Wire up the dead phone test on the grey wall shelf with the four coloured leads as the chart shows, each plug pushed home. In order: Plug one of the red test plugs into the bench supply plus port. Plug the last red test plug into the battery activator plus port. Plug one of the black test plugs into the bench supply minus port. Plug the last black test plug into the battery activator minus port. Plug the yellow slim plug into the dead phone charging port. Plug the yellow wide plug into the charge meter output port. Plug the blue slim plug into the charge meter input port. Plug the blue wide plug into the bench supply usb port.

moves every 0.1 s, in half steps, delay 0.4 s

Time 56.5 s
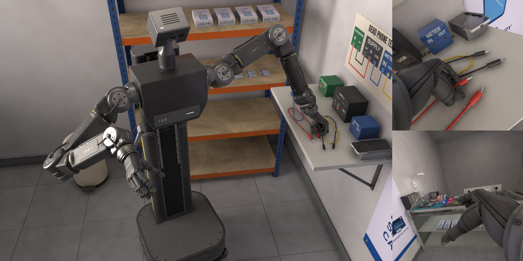C536 R465678434579552469483470406081t513490603i518589604m503590605r489590602l476588586e373704485 L630751575489595471401489502001t514472590i517453592m506463553r492466548l482466543e577649620

L507472538500458497500r500499499
L510476541503456498500e489480499
L508478539503456498500e492480496
L507478541503456498500e493482495
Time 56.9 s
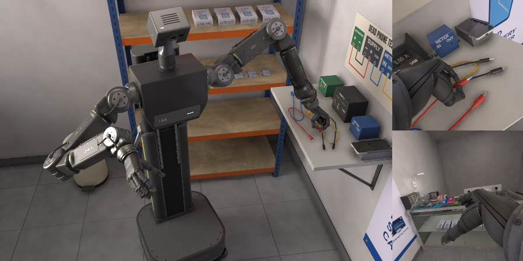C536 R465678434579552469483470406081t513490603i518589604m503590605r489590602l476588586e373704485 L630743577491595471401489495001t514472590i516453592m506462553r491465548l482465543e574641619

L507478541502454496500e493484498
L507480541502454496500
L508480539502454496500
L508484539502456496500
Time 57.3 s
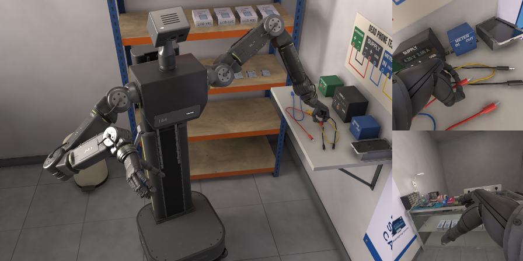C536 R465678434579552469483470406081t513490603i518589604m503590605r489590602l476588586e373704485 L632739584500596470405491470001t514472591i517454592m506462553r491464547l482465543e572638620

L508488539502456499500t501491496i500508495
L508494539502456499500
L508498539503454498500
L508502539502454496500i502509494
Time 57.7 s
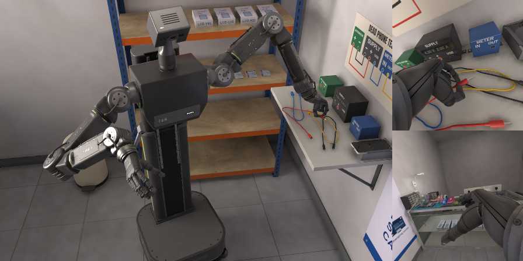C536 R465678434579552469483470406081t513490603i518589604m503590605r489590602l476588586e372704485 L634735591510596473417493445001t514472591i517454592m506462553r491464547l482465543e571635619

L508506539502454496500t502492496i502507495l500499499
L508508539502456496500
L510508538503456498500t501491496i501508495
L510508538503454498500t501492496i500507496
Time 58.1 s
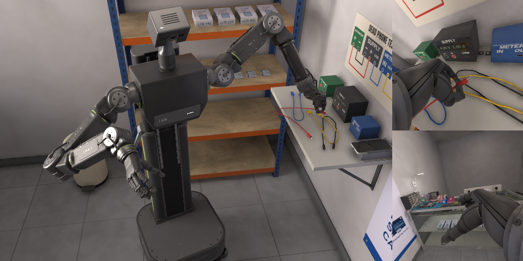C536 R465678434579552469483470406081t513490603i518589604m503590605r489590602l476588586e372704485 L636734597518596477434495425001t514472591i515454592m506462553r491464547l482465543e571636619

L509508537503454498500t501491496i501508495
L507508538502454496500t501492496i501507496
L507508538502456496500
L508508539503456498500
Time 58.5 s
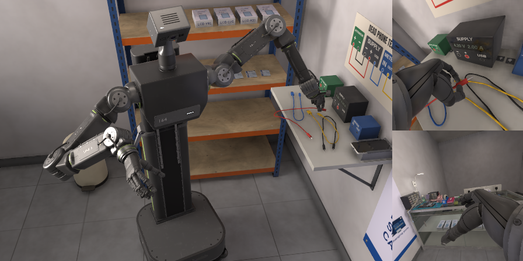C536 R465678434579552469484470406081t513490603i518589604m503590605r489590602l476588586e372704485 L639735604526595484457497410001t514472591i516454592m506462553r491464547l482464542e574639618

L507508535503460498500
L507506531503464498500
L505504522502472499500
L502502516502480499500
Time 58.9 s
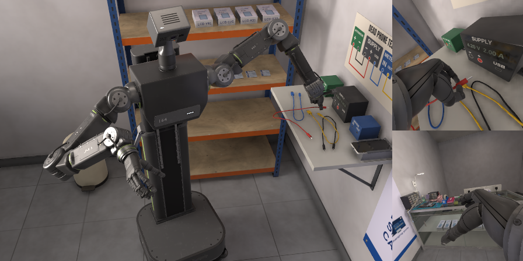C536 R465678434579552469484470406081t513490603i518589604m503590605r489590602l476588586e372704485 L641737611530595493483498401001t514472591i515454592m506462553r491464547l482464542e576643617

hold
L499498506
hold
hold
